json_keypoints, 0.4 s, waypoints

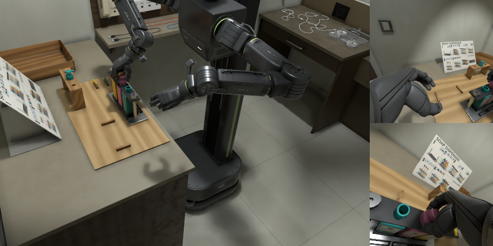R 461 -19 963, -1 0 -100, 94 -33 -1, 26, tips 13 20 104, 20 58 105, 5 59 105, -8 34 51, -17 33 46. L 441 297 1059, 0 -65 -76, -100 -1 0, 36, tips 12 -15 104, 20 -63 106, 5 -63 106, -9 -34 56, -18 -33 50. Base. Camera 818 1045 1698, -41 -63 -66, -86 51 4
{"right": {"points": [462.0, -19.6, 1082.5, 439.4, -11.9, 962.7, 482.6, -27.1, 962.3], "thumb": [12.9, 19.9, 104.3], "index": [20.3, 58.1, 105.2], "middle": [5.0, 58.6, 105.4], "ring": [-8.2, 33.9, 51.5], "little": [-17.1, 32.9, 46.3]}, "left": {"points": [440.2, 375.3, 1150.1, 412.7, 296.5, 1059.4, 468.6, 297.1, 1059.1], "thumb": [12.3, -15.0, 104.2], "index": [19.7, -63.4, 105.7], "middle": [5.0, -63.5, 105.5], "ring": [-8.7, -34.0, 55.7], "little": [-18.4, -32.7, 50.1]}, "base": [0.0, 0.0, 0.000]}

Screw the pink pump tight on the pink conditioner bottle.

{"right": {"points": [461.4, -21.1, 1083.1, 454.5, -6.9, 963.1, 467.1, -36.7, 963.2], "thumb": [11.7, 24.9, 103.2], "index": [19.4, 54.9, 104.2], "middle": [5.0, 54.1, 103.9], "ring": [-8.1, 34.8, 48.6], "little": [-17.5, 34.0, 44.4]}, "left": {"points": [440.0, 375.2, 1150.4, 412.5, 296.4, 1059.8, 468.4, 297.1, 1059.5], "thumb": [12.8, -14.3, 105.0], "middle": [5.0, -64.2, 105.5], "little": [-18.2, -32.7, 50.2]}}
